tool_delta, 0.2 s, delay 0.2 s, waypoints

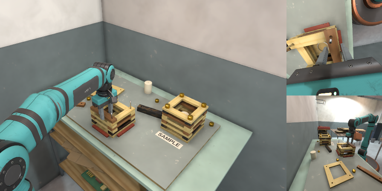R -158 668 809, 0 100 0, -65 0 -76, 41. Base. Camera 789, 1 57 82, 100 -2 0

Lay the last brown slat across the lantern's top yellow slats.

R494501479
